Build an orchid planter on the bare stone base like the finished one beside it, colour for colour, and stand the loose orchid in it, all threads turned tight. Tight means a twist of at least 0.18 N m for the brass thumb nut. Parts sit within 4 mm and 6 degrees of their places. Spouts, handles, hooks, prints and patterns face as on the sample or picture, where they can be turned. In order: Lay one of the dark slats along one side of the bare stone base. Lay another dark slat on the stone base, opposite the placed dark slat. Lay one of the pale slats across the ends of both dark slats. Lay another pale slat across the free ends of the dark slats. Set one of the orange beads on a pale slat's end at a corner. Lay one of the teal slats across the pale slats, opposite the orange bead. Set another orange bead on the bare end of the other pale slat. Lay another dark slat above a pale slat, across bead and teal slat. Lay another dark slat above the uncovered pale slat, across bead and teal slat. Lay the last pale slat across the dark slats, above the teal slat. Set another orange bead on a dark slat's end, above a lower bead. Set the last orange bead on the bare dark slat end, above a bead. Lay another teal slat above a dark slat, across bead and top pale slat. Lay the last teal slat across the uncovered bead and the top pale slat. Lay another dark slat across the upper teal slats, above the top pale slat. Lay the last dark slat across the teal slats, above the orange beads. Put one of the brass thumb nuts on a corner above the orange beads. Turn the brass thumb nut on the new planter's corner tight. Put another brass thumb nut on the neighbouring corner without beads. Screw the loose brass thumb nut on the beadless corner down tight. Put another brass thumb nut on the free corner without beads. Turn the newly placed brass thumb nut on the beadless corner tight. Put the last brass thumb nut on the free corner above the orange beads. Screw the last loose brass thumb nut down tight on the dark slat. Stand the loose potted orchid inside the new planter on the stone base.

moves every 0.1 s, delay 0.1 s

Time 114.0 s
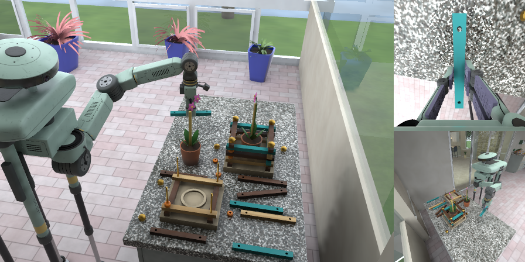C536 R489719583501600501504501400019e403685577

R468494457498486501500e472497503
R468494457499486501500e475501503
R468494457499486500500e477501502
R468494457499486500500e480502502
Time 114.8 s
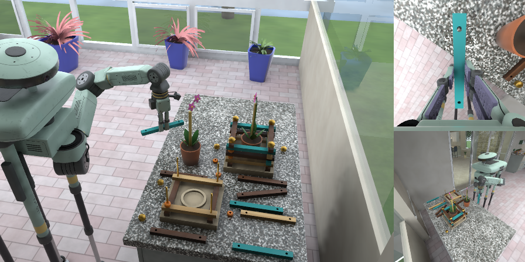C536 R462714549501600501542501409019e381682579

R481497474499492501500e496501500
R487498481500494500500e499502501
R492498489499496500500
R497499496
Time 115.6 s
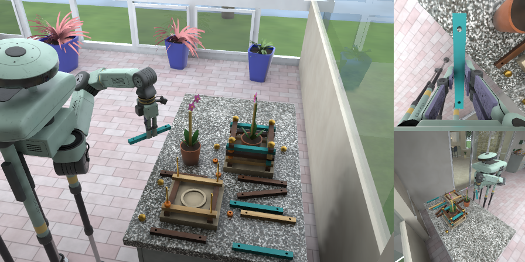C536 R450712534500600500557500418019e378682579

Re506509504
Re511514506
hold
hold
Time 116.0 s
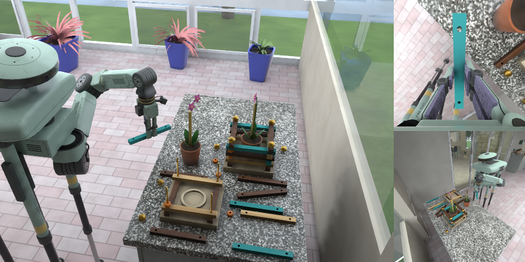C536 R450712534500600500557500418019e380686580

hold
B500498500
B500492500
B500483500
B500475500
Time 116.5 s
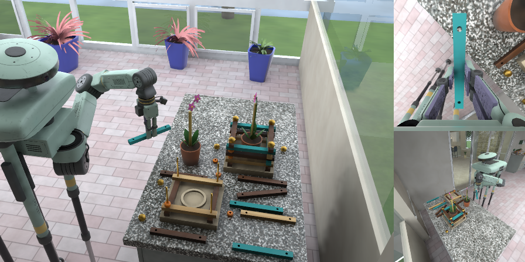C536 R450712533500600500557500418019e381686579

B500473500
B500479500
B500489500
hold
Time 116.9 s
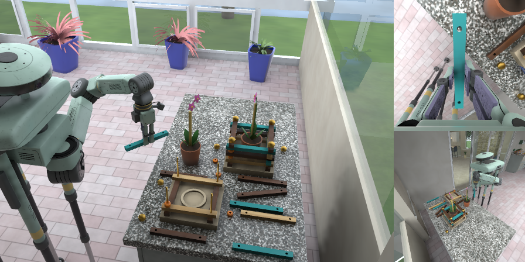C536 R448712522500600500557500418019e379686569

hold
hold
hold
hold
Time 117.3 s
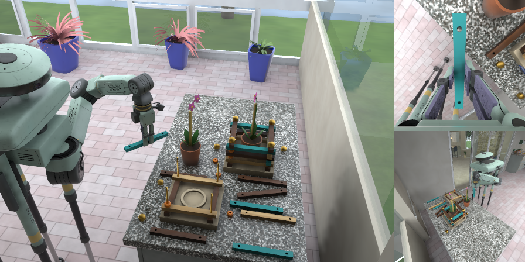C536 R448712522500600500557500418019e379686569

R503497495500498500500e498488495
R506493489500495500500e503482492
R510487482500491500500e518488495
R513484476500488500500e533497498
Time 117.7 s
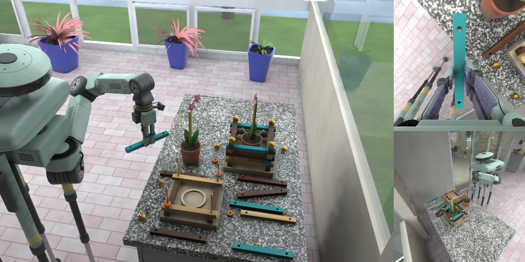C536 R450710519500600500561500421019e379682567

R517481471500485500500e545499496
R521479466500483500500e553499491
R526480464500483500500e556497486
R531482464500484500500e552492480
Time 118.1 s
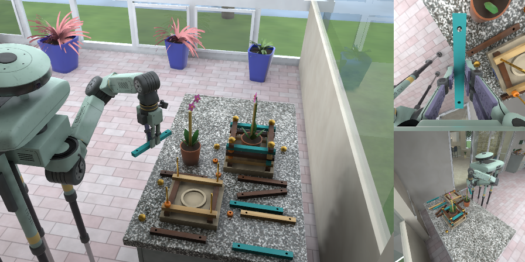C536 R457701506500600500577500437019e397680564

R535487466500486499500e543486476
R538491469500488499500
R542495471500490499500
R544499474500491499500e535493473
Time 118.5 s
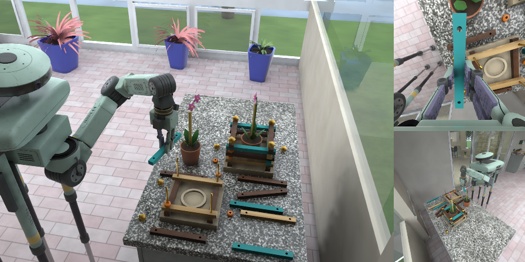C536 R472696491499600500589501453019e417675553

R546501475499492499500e538499472
R546503475499492499500e535498470
R545503476500492499500e531496468
R545503476500493498500
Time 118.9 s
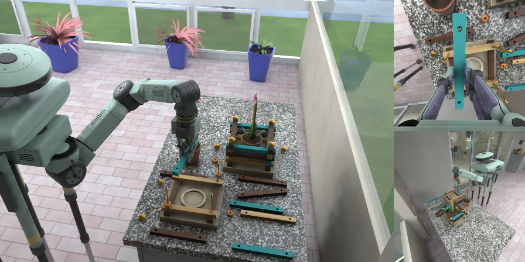C536 R491696479499600500594501465019e432672539

R546503477500493498500
R545503478500493499500
R541503480500493499500
R535503482500494498500
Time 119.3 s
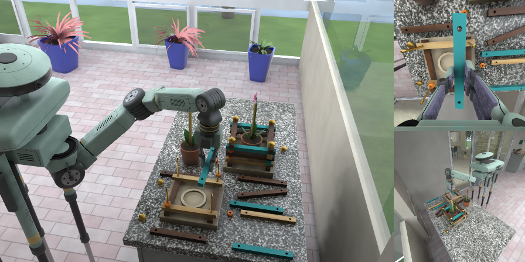C536 R510697468499600500597501475019e444671522

R526502487500496498500
R518501492501498499500
R511501497
R505501500500499499500
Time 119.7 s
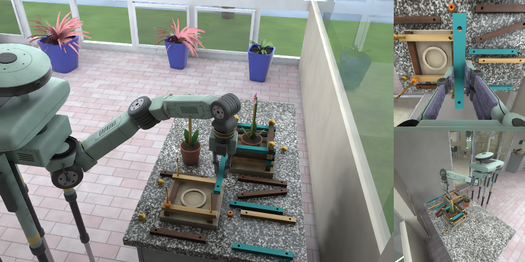C536 R520698462500600500598500481019e451673509

hold
R500500500
hold
hold
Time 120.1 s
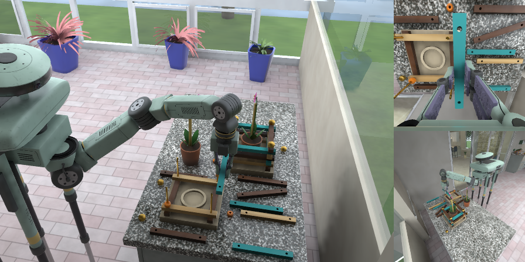C536 R520698462501600500598499482019e451673509

R492500498
R484500495
R484501494
R489502496500500501500
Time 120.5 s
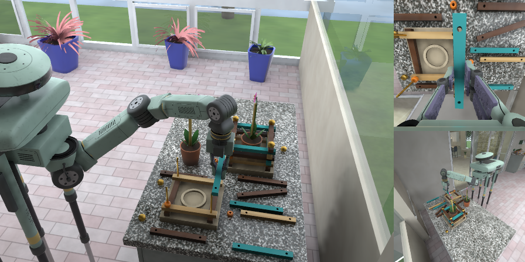C536 R517698461501600500598499481019e450672511

R495504498
R499506499
R500507500
R500508500
